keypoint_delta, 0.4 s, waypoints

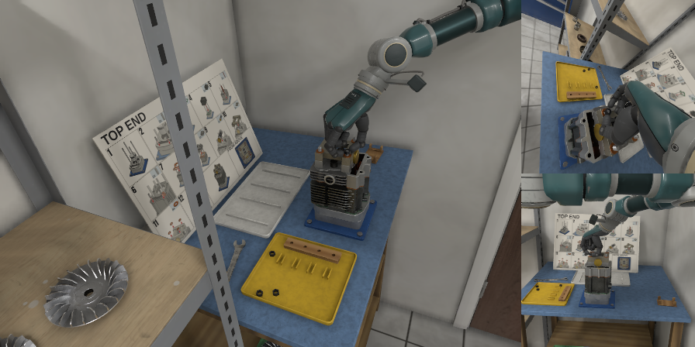R 142 441 685, -3 100 -2, -90 -4 -43, 8, tips 17 31 106, 18 63 108, 6 43 73, -10 40 65, -22 41 58. Base. Camera 1443, -6 57 82, 99 10 0

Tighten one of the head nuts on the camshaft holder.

R496500500493499503522500485t500499500i500499500m500500501r500501501l501498502
